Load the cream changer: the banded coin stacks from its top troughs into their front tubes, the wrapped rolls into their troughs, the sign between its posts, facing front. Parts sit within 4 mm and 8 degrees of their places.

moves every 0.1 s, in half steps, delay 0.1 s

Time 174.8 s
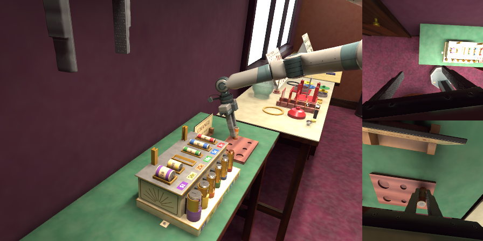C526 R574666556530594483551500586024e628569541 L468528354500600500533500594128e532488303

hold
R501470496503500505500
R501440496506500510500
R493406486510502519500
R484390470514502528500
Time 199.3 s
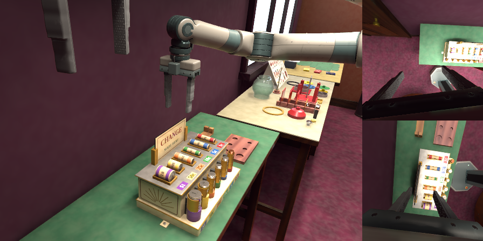C526 R500595466500600500586500449070e574544504 L468528353500600500533500594128e532488303

hold
hold
hold
hold
hold
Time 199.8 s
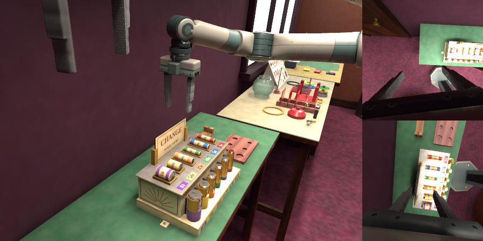C526 R500595466500600500586500449070e574544504 L468528353500600500533500594128e532488303

hold
hold
hold
hold
hold
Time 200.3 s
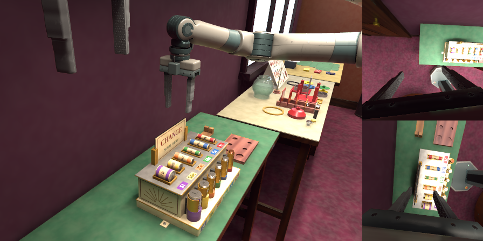C526 R500595466500600500586500449070e574544504 L468528353500600500533500594128e532488303

hold
hold
hold
hold
hold
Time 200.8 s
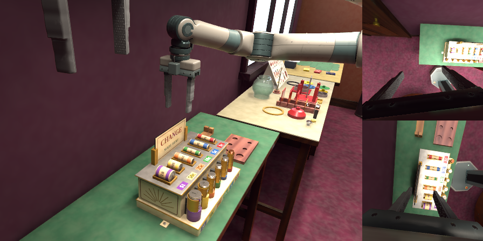C526 R500595466500600500586500449070e574544504 L468528353500600500533500594128e532488303

done
